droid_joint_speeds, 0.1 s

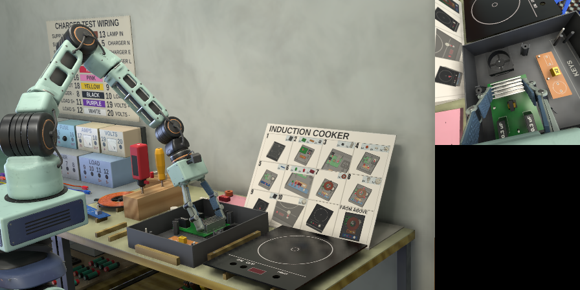R joints -33 54 -44 114 14 23 81, 467 -150 37, 1 -48 -88, -100 0 -1, 75. Torso joints 377. Base. Camera -723 -1324 613, 71 67 -21, 67 -74 -7

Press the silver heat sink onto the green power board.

[-0.02, -0.04, -0.03, 0.01, -0.02, 0.03, 0.00, 0.53, 0.002, 0.000, 0.000, 0.00]
